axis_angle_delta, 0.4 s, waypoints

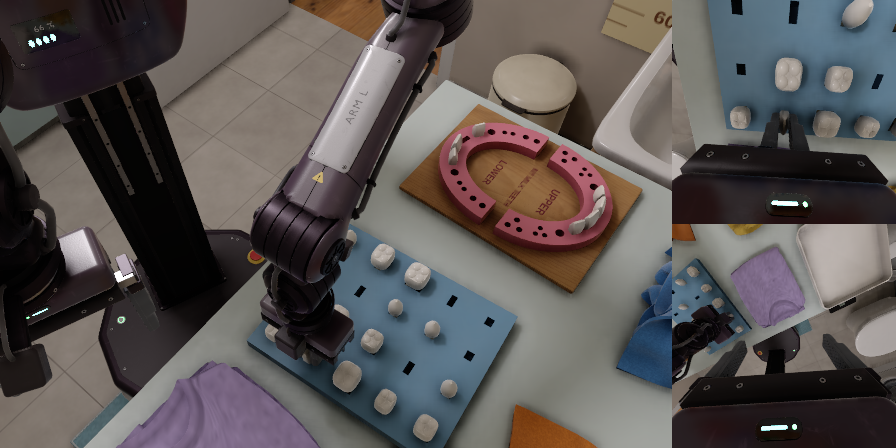R 488 -133 332, 1 1 -100, 1 -100 -1, 110. L 472 84 39, 0 0 -100, 90 44 0, 13. Base. Camera 788 -42 831, -50 27 -82, 49 87 -1

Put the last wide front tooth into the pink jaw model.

right position: 0.0 0.0 0.0
left position: -0.3 0.5 4.8; rotation: -0.20 0.95 0.25 0.1; gripper: 0.0
base: 0.0 0.0 0.0
